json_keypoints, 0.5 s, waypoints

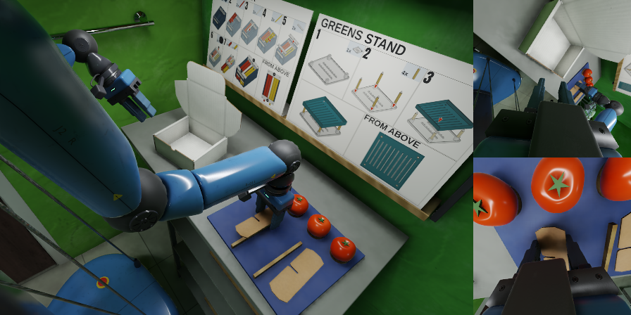R 473 -314 20, -1 0 -100, -21 -98 0, 52. L 394 100 183, 37 -45 -81, 45 -68 58, 30. Base. Camera 75 -508 631, 57 46 -68, 68 -73 7
{"right": {"points": [474.5, -314.2, 140.1, 481.1, -278.9, 20.1, 465.9, -348.9, 20.1]}, "left": {"points": [349.6, 153.7, 280.1, 405.4, 82.9, 197.1, 382.9, 116.5, 168.2]}, "base": [0.0, 0.0, 0.000]}

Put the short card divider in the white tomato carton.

{"right": {"points": [471.5, -305.1, 182.5, 480.9, -264.6, 64.8, 466.9, -331.9, 60.7]}, "left": {"points": [343.8, 122.3, 280.5, 394.7, 38.6, 207.0, 380.6, 73.2, 174.5]}, "base": [0.1, 0.1, 0.000]}
